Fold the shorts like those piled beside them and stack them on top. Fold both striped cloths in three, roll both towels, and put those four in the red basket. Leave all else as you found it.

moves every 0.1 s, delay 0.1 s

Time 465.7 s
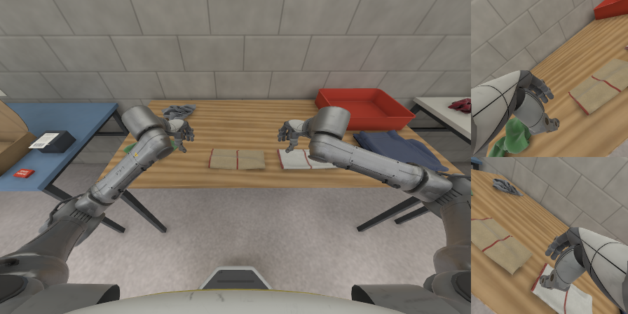C549 R549615366491599508483491598045t514520634i525581635m507581635r489582631e631588290 L449615366508599508484509402045t514480634i525419635m506419635r489418631e386616288 E500549

R500498498
L500498497
R500498498
L499499499
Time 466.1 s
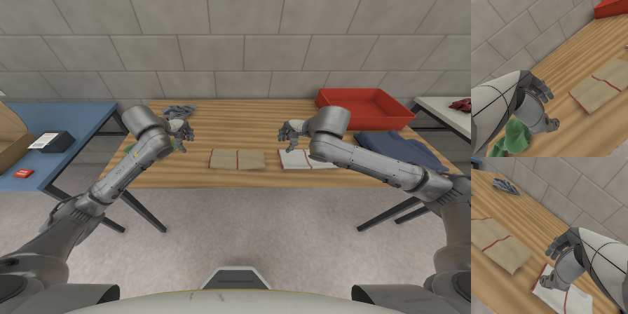C549 R549615366491599507483491598045t514520634i525581635m507581635r489582631e631588290 L449615366508599508484509402045t514480634i525419635m506419635r489418631e386616288 E500549

R500499499 L499499499
hold
hold
B500502500
B500509500
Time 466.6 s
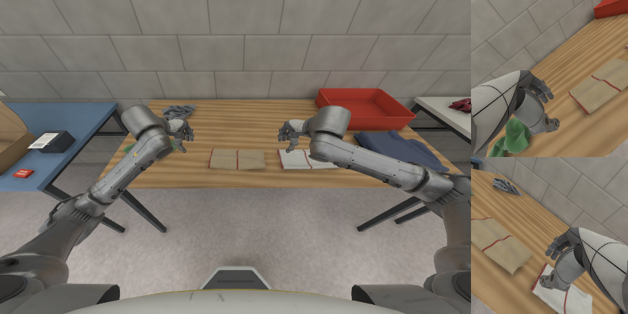C549 R549615366491599507483491598045t514520634i525581635m507581635r489582631e632588290 L449615366508599508484509402045t514480634i525419635m506419635r489418631e386616288 E500549

B500520500
B500531499
B501541499
B501549499
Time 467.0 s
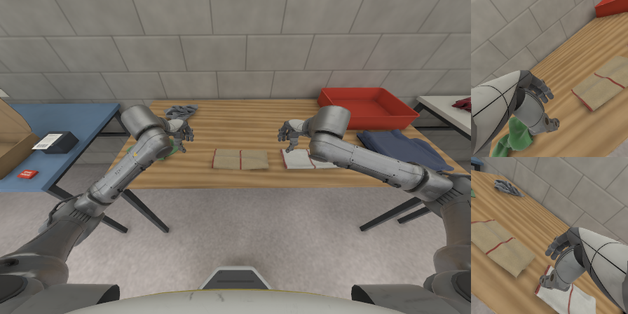C549 R548615366491599507483491598045t514520634i525581635m507581635r489582631e630588290 L448615366507599508484509402045t514480634i525419635m506419635r489418631e384616287 E500549

B501557499
B500563499
B501567499
B501570499
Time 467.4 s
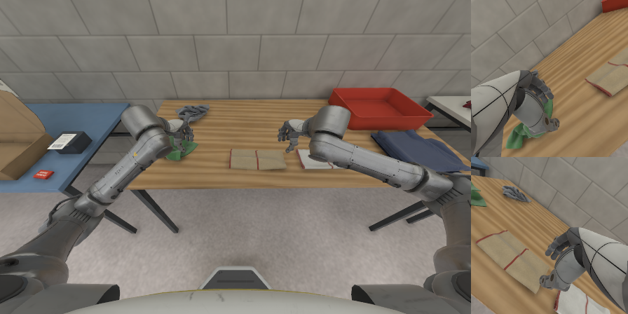C549 R549615366491599507483491598045t514520634i525581635m507581635r489582631e631588290 L449615366508599507484509402045t514480634i525419635m506419635r489418631e385616287 E500549

B501571499
B501572499
B501569499
B501565499
